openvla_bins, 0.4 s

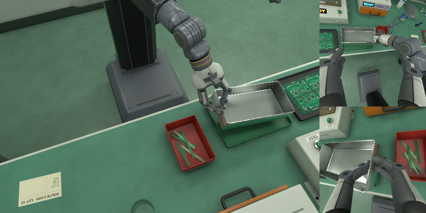R 183 0 729, 43 78 46, -87 49 -2, 0, tips 0 -9 145, 12 6 146, -12 7 146. L 238 -292 615, -12 90 42, -96 1 -28, 126, tips 0 75 145, 12 -74 147, -12 -74 147. Camera 1614, -2 -50 -87

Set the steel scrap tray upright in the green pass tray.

136 132 129 118 127 121 0 128 128 128 128 129 129 128 127 128 128 128 128 128 128 128 255 128 128 128 128 128 128 128 128 128
